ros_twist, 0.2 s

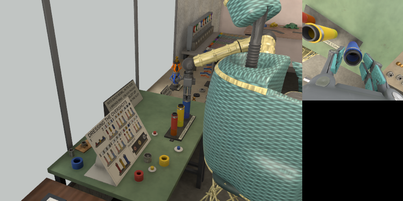R 579 -499 178, 0 -1 -100, 46 -89 0, 54. Base. Camera -237 1031 1064, 52 -71 -47, -81 -59 0

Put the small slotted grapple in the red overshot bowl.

twist: {linear: {x: 0.006, y: 0.002, z: 0.067}, angular: {x: 0.00, y: 0.00, z: 0.00}}
gripper: {position: 0.054}
cmd_vel: {linear: {x: 0.000, y: 0.000}, angular: {z: 0.00}}
